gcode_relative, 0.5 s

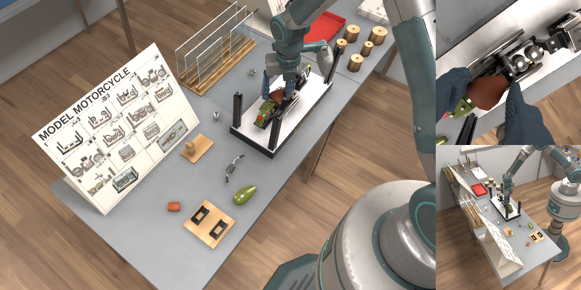R 498 -286 895, -8 -6 -100, -77 -64 9, 52. Base. Camera 195 397 1706, 36 -42 -83, -78 -63 -2

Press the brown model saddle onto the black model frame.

G91 G1 X0.1 Y-0.1 Z-1.8 A0.0 B0.0 C0.0 S41.1
